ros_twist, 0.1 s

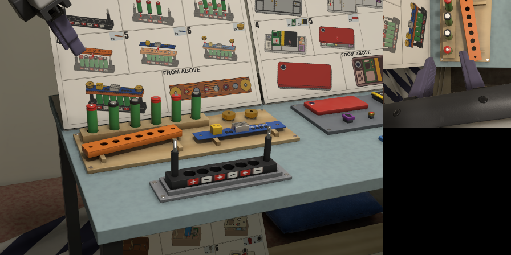R 598 157 190, 47 -1 -88, 0 -100 1, 36. Base. Camera 297 -695 438, 49 77 -41, 85 -53 1

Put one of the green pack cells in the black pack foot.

twist: {linear: {x: 0.036, y: 0.014, z: -0.061}, angular: {x: -0.03, y: 0.04, z: 0.34}}
gripper: {position: 0.036}
cmd_vel: {linear: {x: 0.000, y: 0.000}, angular: {z: 0.00}}
